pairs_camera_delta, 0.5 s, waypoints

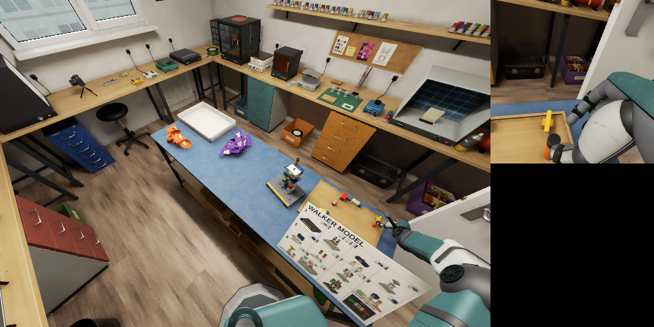R 677 293 796, -8 23 97, 98 -14 11, 18, tips 15 24 124, 15 70 125, 7 43 75. Base. Head 77 52. Camera 1688, 0 -62 -79

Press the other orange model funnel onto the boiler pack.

position x=-2 y=+17 z=+34 rotation rx=+0.0 ry=-0.3 rz=-0.3 grip=-1 thumb thumb_x=+0 thumb_y=+0 thumb_z=+0 index index_x=+0 index_y=+0 index_z=+0 middle middle_x=+0 middle_y=+0 middle_z=+0 | base forward=+0 left=+0 turn_left=+0.0 | head pan=+0.0 tilt=+0.1
